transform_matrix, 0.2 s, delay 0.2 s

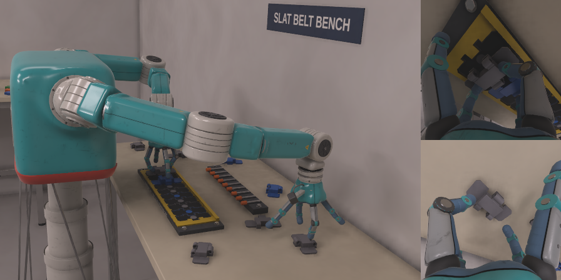R 531 -466 49, 0 0 -100, 21 98 0, 62, tips 0 -38 123, 94 0 111, 0 37 123, -94 0 111. L 312 58 43, 0 0 -100, 100 -1 0, 37, tips 0 23 122, 77 0 121, 0 -28 122, -76 0 121. Base. Camera -88 -1376 586, 35 89 -29, 93 -36 3
right matrix: -0.978 0.210 0.004 0.531 0.210 0.978 0.003 -0.466 -0.003 0.004 -1.000 0.049; gripper: 0.062; thumb: 0.000 -0.038 0.123; index: 0.094 0.000 0.111; middle: 0.000 0.037 0.123; ring: -0.094 0.000 0.111
left matrix: 0.008 1.000 0.003 0.312 1.000 -0.008 -0.003 0.058 -0.003 0.003 -1.000 0.043; gripper: 0.037; thumb: 0.000 0.023 0.122; index: 0.077 0.000 0.121; middle: 0.000 -0.028 0.122; ring: -0.076 0.000 0.121
base: 0.000 0.000 0.000

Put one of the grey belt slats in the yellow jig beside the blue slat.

right thumb: 0.000 -0.037 0.123; index: 0.097 0.000 0.108; ring: -0.097 0.000 0.108
left matrix: 0.007 1.000 0.003 0.314 1.000 -0.007 -0.003 0.053 -0.003 0.003 -1.000 0.035; gripper: 0.023; thumb: 0.000 -0.003 0.107; index: 0.076 0.000 0.121; middle: 0.000 0.010 0.099; ring: -0.076 0.000 0.122
